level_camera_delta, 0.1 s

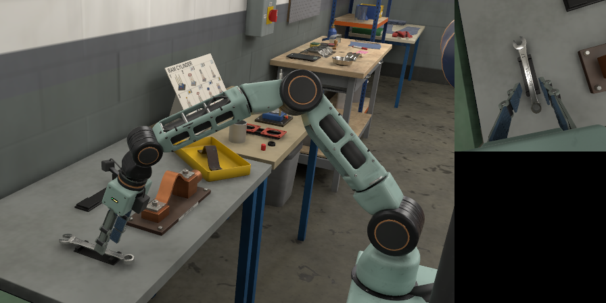R -241 650 1023, -32 93 15, 41 0 91, 47. Base. Camera 704, 2 37 93, 100 -7 0

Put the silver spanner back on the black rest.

R504458499500500500523 B500500500
